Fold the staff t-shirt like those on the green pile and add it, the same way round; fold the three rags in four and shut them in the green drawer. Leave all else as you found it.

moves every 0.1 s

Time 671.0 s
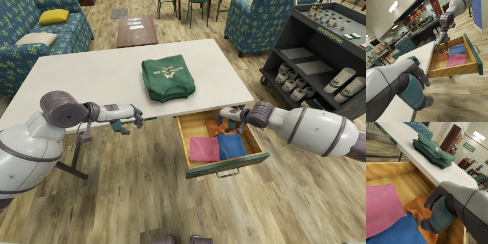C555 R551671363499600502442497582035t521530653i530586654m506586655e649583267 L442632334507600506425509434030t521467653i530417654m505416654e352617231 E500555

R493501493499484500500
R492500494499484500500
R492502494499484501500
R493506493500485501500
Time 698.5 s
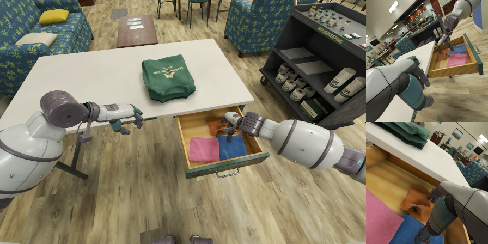C555 R557678362500600500494500600104t522495654i530621655m506620654e645596261 L442632334507600506425509434030t521467653i530417654m505416654e353617231 E500555

R500497506499501500500t500510500i500490500m500489500
R499498507499502500500t500510500i500490500m500489500
R499499507t500510500i500490500m500489500
R500499506t500510500i500491500m500489500
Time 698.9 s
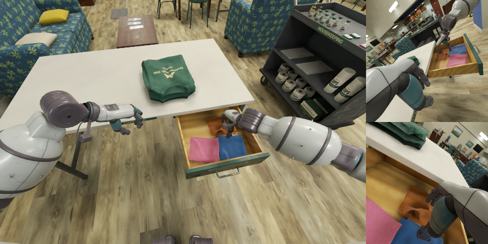C555 R557676364500600498496502600079t522507654i530608655m506606655e644596263 L442632334507600506425509434030t521467653i530417654m505416654e353617231 E500555

R501499506500501500500t500509500i500490500m500489500
R500500507t500509500i500490500m500489500
R500500507t500509500i500489500m500489500
R500500507t500509500i500489500m500495500
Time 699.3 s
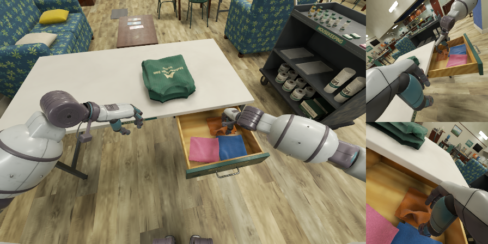C555 R557676367500600498497502600055t522519654i530596655m506593655e643597265 L442632334507600506425509434030t521467653i530417654m505416654e352617231 E500555

R500501507t500509500i500494500m500495500
R499502507t500509500i500494500m500496500
R499502506t500502499i500495499
R500502505i500497500m500499500
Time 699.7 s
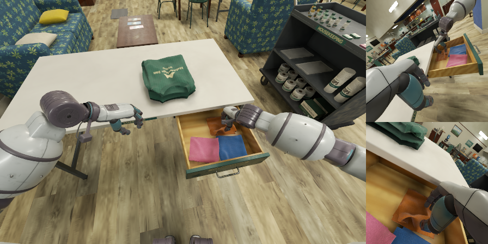C555 R557677370500600498497502600038t522528654i530587655m506587655e642598266 L442632334507600506425509434030t521467653i530417654m505416654e353617231 E500555

R500504504t500502500i500499500m500499500
R500506502t500506499i500497499m500498499
R500507500t500499500i500500499m500499500
R500506500t500501500i500501500e500499502
